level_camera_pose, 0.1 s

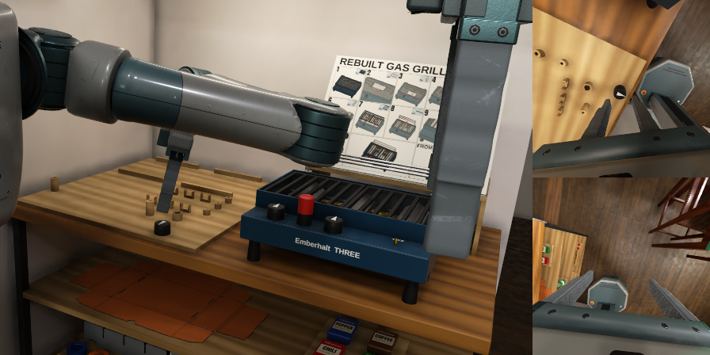R 133 107 350, 0 100 0, -30 0 -96, 128. L -191 383 1091, -21 98 -2, 12 0 -99, 48. Base. Camera 468, 2 27 96, 100 -8 0
R533527338500600500470500404128 L452596523479598498512500401048 B500500500

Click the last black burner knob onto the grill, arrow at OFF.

L452601523479598498513500401048
